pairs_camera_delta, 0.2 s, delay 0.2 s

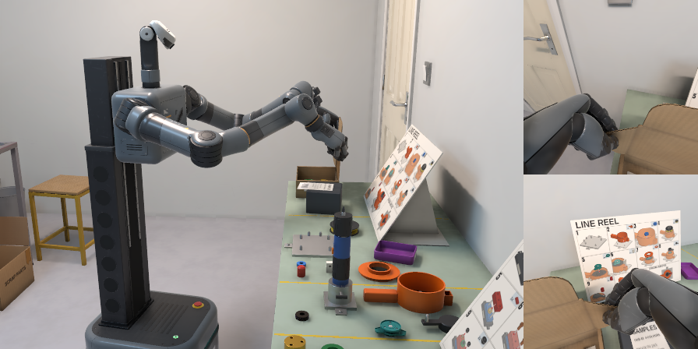R 258 -69 1757, 23 64 73, 78 33 -53, 0, tips 16 37 123, 24 51 123, 6 55 125, -13 41 59. L 279 -141 2001, 14 94 -32, -87 -4 -50, 0, tips 16 -38 123, 24 -52 123, 6 -56 125, -13 -41 58. Base. Camera 582, 0 -96 -27

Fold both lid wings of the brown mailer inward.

R: position x=-16 y=-3 z=+16 rotation rx=+3.4 ry=+13.4 rz=+6.9 thumb thumb_x=+4 thumb_y=+11 thumb_z=-3 index index_x=+0 index_y=-2 index_z=-1 middle middle_x=+0 middle_y=-10 middle_z=-5 ring ring_x=+0 ring_y=+1 ring_z=-2 | L: position x=-18 y=+4 z=-12 rotation rx=-2.8 ry=-15.0 rz=-0.7 thumb thumb_x=+2 thumb_y=-10 thumb_z=-4 index index_x=+0 index_y=+2 index_z=-1 middle middle_x=+0 middle_y=+8 middle_z=-4 ring ring_x=+0 ring_y=+0 ring_z=+0 | base forward=+0 left=+0 turn_left=+0.0
